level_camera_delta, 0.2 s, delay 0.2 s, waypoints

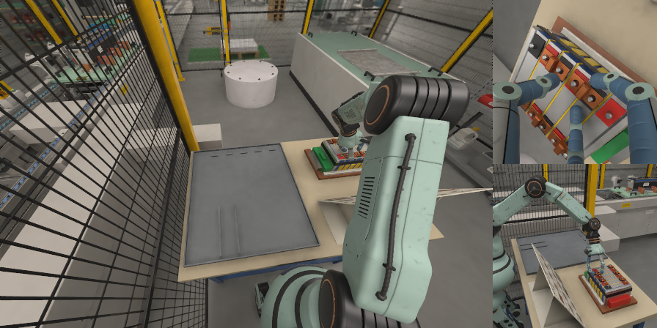R 505 568 543, 53 84 4, -83 53 -17, 45, tips 0 -29 147, 25 15 147, -29 19 148. Base. Camera 705, 0 77 64, 100 0 0

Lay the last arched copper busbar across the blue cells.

R500440510499500518499t500496500i503501500m501498499 B500500500
